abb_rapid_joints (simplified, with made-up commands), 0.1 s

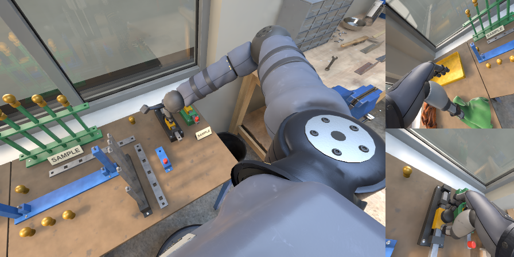R joints 84 52 -121 102 -148 58 -74, 546 -311 99, 0 0 -100, 90 -43 0, 41, tips 15 19 124, 24 74 125, 7 75 125, -10 40 66, -21 39 59. L joints -14 56 49 123 69 -95 6, 380 479 345, 0 0 -100, -100 0 0, 96, tips 15 12 123, 21 -106 124, 4 -106 125, -13 -107 122, -28 -104 102. Torso joints 807. Base. Head -42 54. Camera 104 -49 709, 43 -39 -81, -68 -74 0
T_ROB_R: MoveAbsJ [83.6,52.2,-121.3,101.7,-147.7,57.6,-74.2], v10, fine, tool0;
T_ROB_R: g_MoveTo 41.0;
T_ROB_R: Set_thumb [15.0,18.8,124.4];
T_ROB_R: Set_index [24.1,74.3,125.2];
T_ROB_R: Set_middle [6.6,75.2,125.4];
T_ROB_R: Set_ring [-10.0,40.4,66.0];
T_ROB_R: Set_little [-21.1,38.9,59.2];
T_ROB_L: MoveAbsJ [-13.9,55.7,48.8,123.3,68.7,-95.5,5.7], v10, fine, tool0;
T_ROB_L: g_MoveTo 96.0;
T_ROB_L: Set_thumb [15.0,12.0,123.1];
T_ROB_L: Set_index [21.1,-105.7,124.2];
T_ROB_L: Set_middle [4.0,-106.2,125.3];
T_ROB_L: Set_ring [-12.6,-106.9,121.5];
T_ROB_L: Set_little [-28.2,-104.4,102.2];
Set_torso [807.0];
Set_base [0.0,0.0,0.0];
Set_head [-42.5,54.2];

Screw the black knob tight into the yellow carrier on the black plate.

T_ROB_R: MoveAbsJ [83.6,52.2,-121.3,101.5,-147.5,57.6,-74.1], v10, fine, tool0;
T_ROB_R: g_MoveTo 29.1;
T_ROB_R: Set_thumb [14.9,27.8,124.3];
T_ROB_R: Set_index [24.0,65.3,125.2];
T_ROB_R: Set_middle [6.6,66.2,125.3];
T_ROB_R: Set_ring [-10.0,40.1,65.4];
T_ROB_R: Set_little [-20.8,38.9,58.6];
Set_base [-0.2,0.0,0.0];
